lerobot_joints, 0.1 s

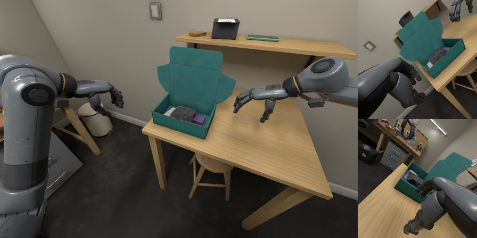R joints 111 101 -123 101 -29 48 109, 528 -270 926, 8 12 -99, 48 86 14, 83, tips 17 -3 124, 28 96 125, 6 97 124, -17 97 121. L joints 23 38 11 134 62 -99 7, 508 230 967, 17 -12 -98, -81 55 -21, 31, tips 17 -23 123, 26 -71 125, 6 -71 125, -15 -71 121. Torso joints 493. Base. Head 0 42. Camera 133 0 1255, 74 0 -67, 0 -100 0
{"right_j1.pos": 111.2, "right_j2.pos": 100.5, "right_j3.pos": -123.0, "right_j4.pos": 101.5, "right_j5.pos": -28.9, "right_j6.pos": 48.4, "right_j7.pos": 109.4, "right_grip.pos": 87, "right_thumb_x.pos": 16.7, "right_thumb_y.pos": -3.3, "right_thumb_z.pos": 123.6, "right_index_x.pos": 28.1, "right_index_y.pos": 96.5, "right_index_z.pos": 124.8, "right_middle_x.pos": 5.6, "right_middle_y.pos": 96.8, "right_middle_z.pos": 124.3, "right_ring_x.pos": -17.0, "right_ring_y.pos": 96.7, "right_ring_z.pos": 121.3, "left_j1.pos": 23.5, "left_j2.pos": 38.0, "left_j3.pos": 11.2, "left_j4.pos": 134.3, "left_j5.pos": 61.9, "left_j6.pos": -99.5, "left_j7.pos": 6.7, "left_grip.pos": 33, "left_thumb_x.pos": 16.9, "left_thumb_y.pos": -22.8, "left_thumb_z.pos": 123.4, "left_index_x.pos": 25.7, "left_index_y.pos": -70.6, "left_index_z.pos": 124.8, "left_middle_x.pos": 5.6, "left_middle_y.pos": -70.8, "left_middle_z.pos": 124.6, "left_ring_x.pos": -14.7, "left_ring_y.pos": -71.0, "left_ring_z.pos": 121.2, "t1.pos": 493.2, "forward.pos": 0.0, "left.pos": 0.0, "turn_left.pos": 0.0, "pan.pos": 0.0, "tilt.pos": 42.0}

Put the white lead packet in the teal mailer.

{"right_j1.pos": 110.7, "right_j2.pos": 99.4, "right_j3.pos": -123.1, "right_j4.pos": 100.4, "right_j5.pos": -27.8, "right_j6.pos": 48.3, "right_j7.pos": 108.7, "right_grip.pos": 87, "right_thumb_x.pos": 16.9, "right_thumb_y.pos": -3.6, "right_thumb_z.pos": 123.6, "right_index_x.pos": 28.5, "right_index_y.pos": 96.6, "right_index_z.pos": 124.8, "right_middle_x.pos": 5.6, "right_middle_y.pos": 97.0, "right_middle_z.pos": 124.3, "right_ring_x.pos": -17.0, "right_ring_y.pos": 96.9, "right_ring_z.pos": 121.2, "left_j1.pos": 23.9, "left_j2.pos": 38.0, "left_j3.pos": 10.4, "left_j4.pos": 133.3, "left_j5.pos": 61.5, "left_j6.pos": -99.1, "left_j7.pos": 6.5, "left_grip.pos": 33, "left_thumb_x.pos": 16.6, "left_thumb_y.pos": -23.3, "left_thumb_z.pos": 123.5, "left_index_x.pos": 25.6, "left_index_y.pos": -70.7, "left_index_z.pos": 124.7, "left_middle_x.pos": 5.6, "left_middle_y.pos": -70.8, "left_middle_z.pos": 124.5, "left_ring_x.pos": -14.6, "left_ring_y.pos": -71.1, "left_ring_z.pos": 121.2, "t1.pos": 493.2, "forward.pos": 16.1, "left.pos": -0.1, "turn_left.pos": -1.2, "pan.pos": -0.1, "tilt.pos": 42.0}
